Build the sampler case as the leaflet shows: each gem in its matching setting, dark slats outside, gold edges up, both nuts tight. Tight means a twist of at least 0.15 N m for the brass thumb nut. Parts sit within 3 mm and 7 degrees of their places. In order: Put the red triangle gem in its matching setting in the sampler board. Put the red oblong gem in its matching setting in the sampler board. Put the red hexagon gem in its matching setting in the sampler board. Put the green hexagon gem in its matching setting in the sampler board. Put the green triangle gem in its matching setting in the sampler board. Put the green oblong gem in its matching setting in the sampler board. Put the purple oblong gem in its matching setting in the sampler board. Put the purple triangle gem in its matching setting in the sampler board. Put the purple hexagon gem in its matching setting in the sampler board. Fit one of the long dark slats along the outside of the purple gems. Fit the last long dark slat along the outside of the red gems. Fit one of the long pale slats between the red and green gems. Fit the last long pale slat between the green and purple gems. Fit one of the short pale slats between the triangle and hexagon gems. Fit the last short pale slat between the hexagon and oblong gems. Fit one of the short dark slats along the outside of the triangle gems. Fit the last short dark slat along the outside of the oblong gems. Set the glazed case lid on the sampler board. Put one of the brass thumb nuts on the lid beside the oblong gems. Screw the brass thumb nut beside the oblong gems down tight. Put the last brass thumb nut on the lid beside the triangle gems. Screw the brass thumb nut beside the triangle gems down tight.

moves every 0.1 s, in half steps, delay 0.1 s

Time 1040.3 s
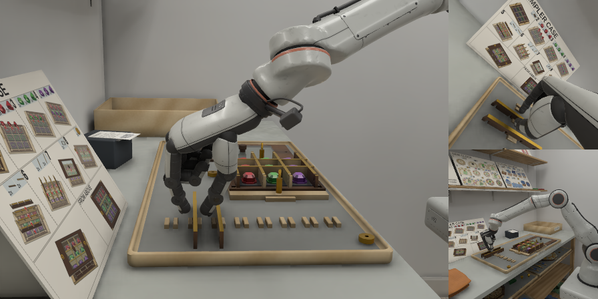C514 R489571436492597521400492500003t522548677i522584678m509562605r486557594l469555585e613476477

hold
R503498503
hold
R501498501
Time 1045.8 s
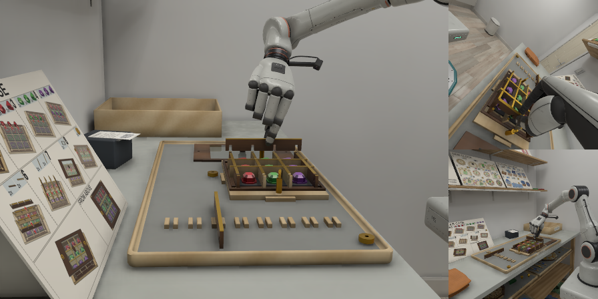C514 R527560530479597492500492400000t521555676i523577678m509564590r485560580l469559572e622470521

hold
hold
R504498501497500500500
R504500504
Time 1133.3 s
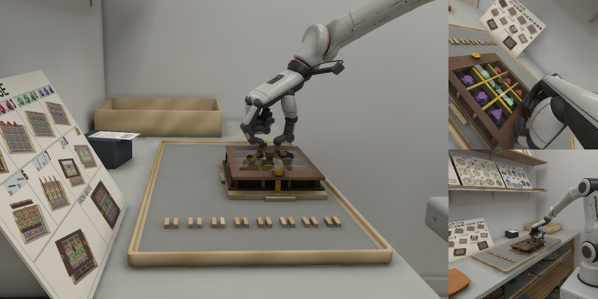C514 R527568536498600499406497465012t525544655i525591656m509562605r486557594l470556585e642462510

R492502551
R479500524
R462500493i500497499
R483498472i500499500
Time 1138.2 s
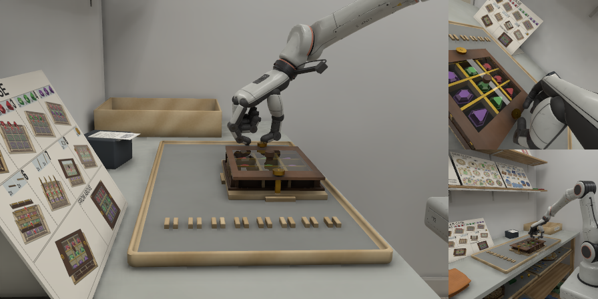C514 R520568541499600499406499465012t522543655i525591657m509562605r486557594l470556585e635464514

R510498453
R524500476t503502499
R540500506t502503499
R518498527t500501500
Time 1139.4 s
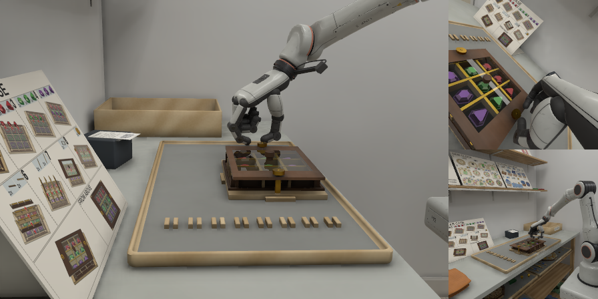C514 R520568541499600499406499465013t522542655i525591656m509562605r486557594l470556585e635464514

R510498453t503502499
R524500476t503503499
R541500507
R521498527t500501500
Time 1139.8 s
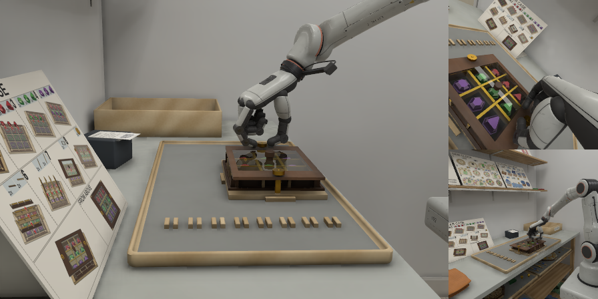C514 R524568533498600500406499465012t525543655i525590657m509562605r486557594l470556585e640462510

R487498530t499500500
R475502523
R483502517i499501500
R494500503t500499500
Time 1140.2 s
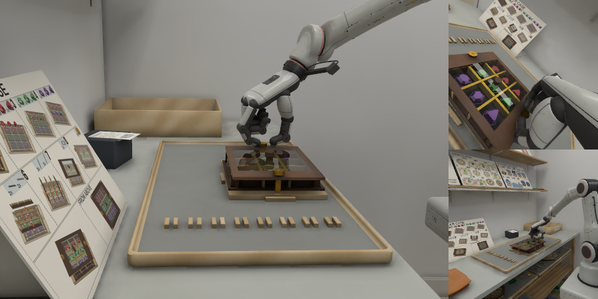C514 R524568538498600500406498465011t524543654i525590657m509562605r486557594l470556585e639463512

hold
hold
hold
Rt500505500i500495500
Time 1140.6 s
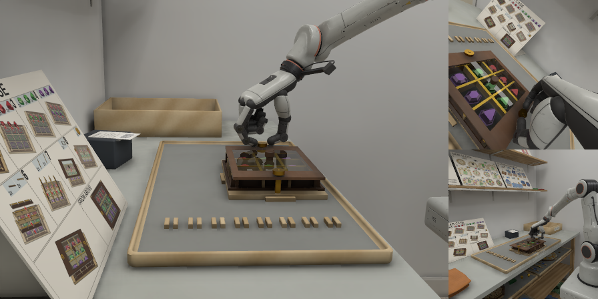C514 R523568538498600499406498466012t524543654i525591656m509562605r486557594l470556585e638463512

hold
Ri501495500
Rt500498500i500499499
Rt501504498i501494497m500500498r500500498l500500498
Rt501510495i502489494m500499495r500500496l500500496
Rt502514494i503486493r500500496l501500496
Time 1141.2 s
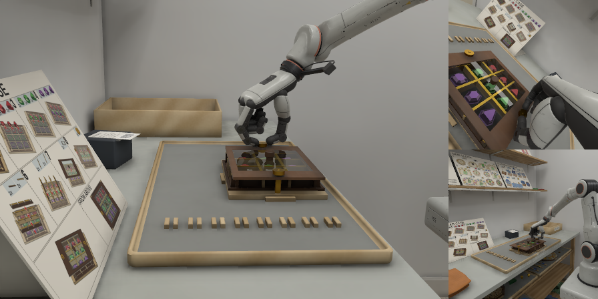C514 R523568538498600499406498466006t524546654i525586656m509562604r486557593l470556583e638463512

Rt501512495m500500495r500500496l501501496
R503500500500510500500t501513495i502486494m500500495r500500496l501501496
R504500499500528500500t501513495i502485493r500500496
R506500500500538500500m500500496r499501496l500501497
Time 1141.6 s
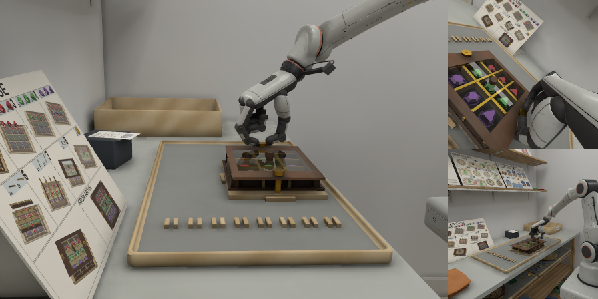C514 R523568538499600499404498471005t524547654i525586656m509561597r486557587l470557578e639463512

R504502501500538500500m500500496r499501496l500501497
R504502501500538500500
R506502500501538501500m500501496r500501496l500501497
R506502500503538500500
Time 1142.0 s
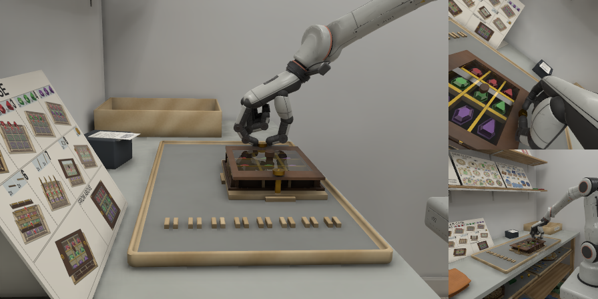C514 R524568538498600499400498500005t522548654i525586657m509561593r486558583l470558575e644461508

R504502499501536499500
R503502500500534500500t506513495i503485493m500502498r500502499l500501499
R503502500500532500500
R504502499501532499500
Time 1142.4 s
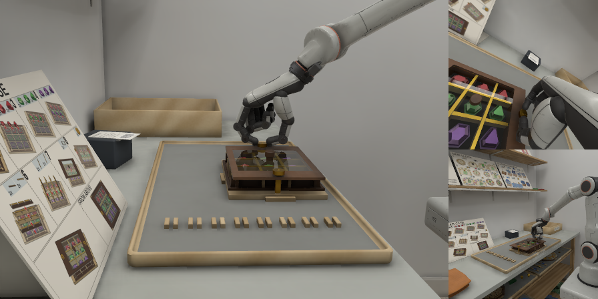C514 R524568538498600499403498526006t520547654i526586656m509564589r486559580l469559572e647461506

R504502499501532499500t508513494r499502499
R504504499501534499500
R504504499501536499500
R503504497501540499500
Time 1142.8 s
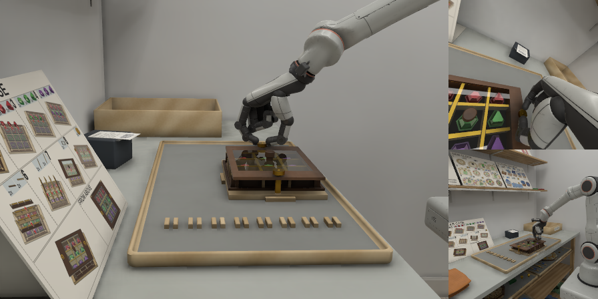C514 R524568538499600500412499548006t521548654i526586656m509564589r486561579l469560572e648461505

R504504499501542499500
R504506499501546499500
R503506500501562499500
R503506500501580499500
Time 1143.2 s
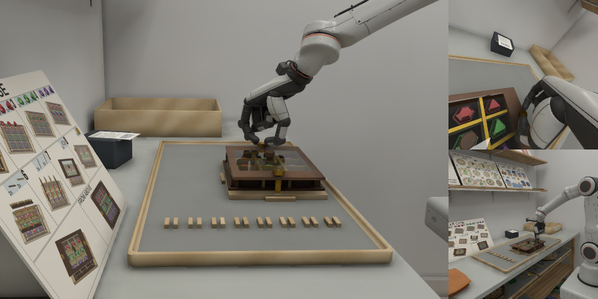C514 R524568538498600500434499575006t521548654i526586657m509564589r485561579l469560572e645461504

R503506500501586499500
R504506499500590497500
R504506499499592496500t509514495
R501506499500586494500
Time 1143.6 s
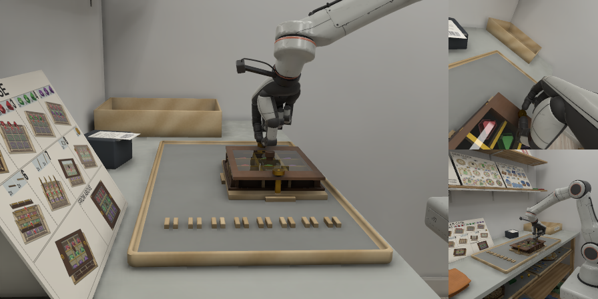C514 R524568538498600501492499600007t520547654i526585656m509564589r485561579l469560572e632464503

R499508499501568496500t506514494
R499508499500550497500
R499508499500528497500
hold
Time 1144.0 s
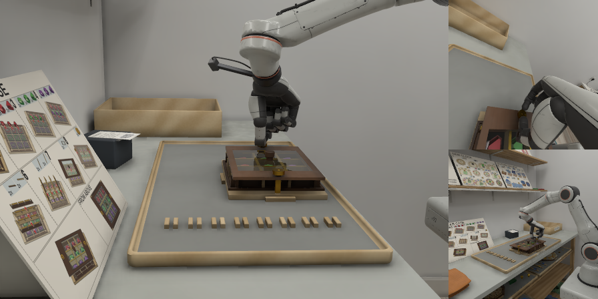C514 R524568538499600502537498593006t519547654i526585656m509564589r485561579l469560572e616470503

R501508499499502499500
R501508499499502499500
Rt505510496i501490495
Rt501504499i500496499
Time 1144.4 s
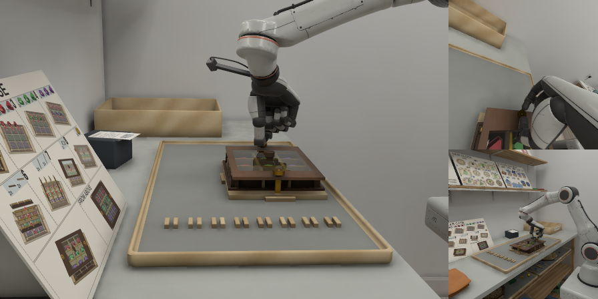C514 R524568538500600502538498592006t519547654i526585656m509564589r485561579l469560572e615471503

Rt500499500i500501500
Rt500498500
Rt500497500i500502500
Rt500497500i500503500
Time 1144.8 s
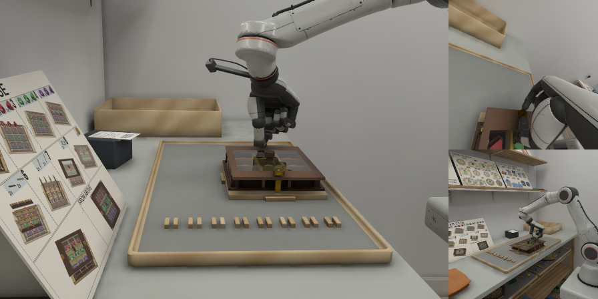C514 R524568538500600502539498592008t519545654i526586656m509564589r485561579l469560572e614471503

Rt501494500i499507500m500499503r500499502l500499502
Rt502490500i498513500m500499508r500500505
Rt503492501i498510500m500499508r500497508l501497507
Rt503496501i499504500m500500509r500499504l502496506
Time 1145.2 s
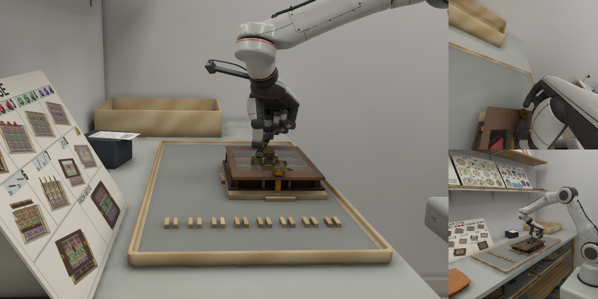C514 R524569538501600502539498592022t520537654i524597656m509563594r486561583l468559574e614472503

R501496501m500500508r500496506l501498507
R501486501m500499507r500498506l501499505
R503476500t501500500r500499506l500501504
R504458499r500500503l501500502
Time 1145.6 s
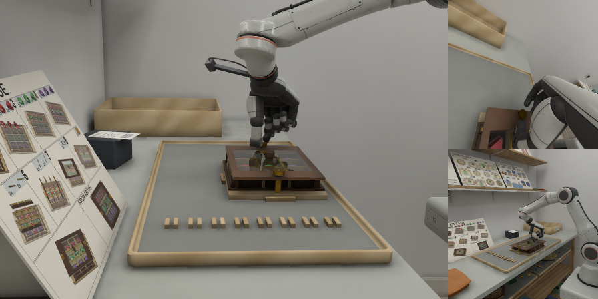C514 R524567538500600502539498592024t523535655i524598656m509562604r486557591l469555583e614472503

R507442499m500500501r500500502
R520432497l501500501
R534430494
R545430491
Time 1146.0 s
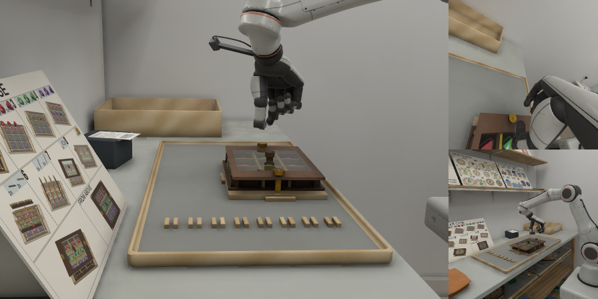C514 R527554537500600502539498592024t524535655i524598656m509562605r486557594l470555585e619469503

R547436490
R538454490
R525472494
R513486499
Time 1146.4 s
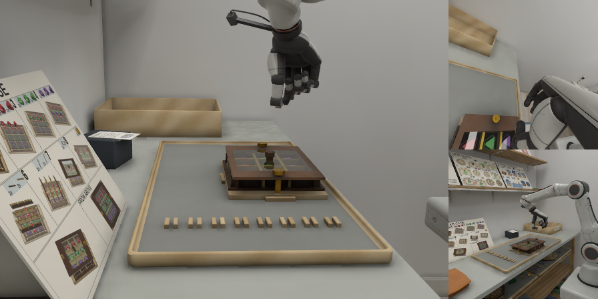C514 R536542535499600502539499592024t524535655i524598656m509562605r486557594l470556585e630465502

hold
R501500501
hold
hold
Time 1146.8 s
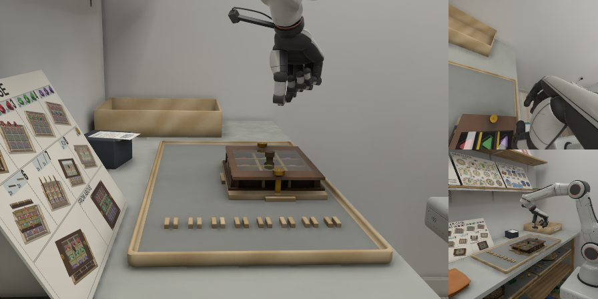C514 R536541535500600502539498592024t524535655i524598656m509562605r486557594l470556585e631464502

hold
hold
R501500501
hold
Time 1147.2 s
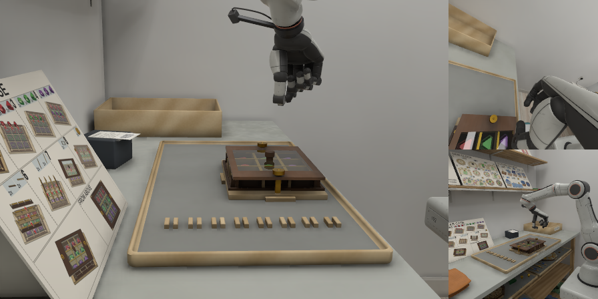C514 R536541535501600502539498592024t524535655i524598656m509562605r486557594l470556585e631464502

hold
hold
hold
hold
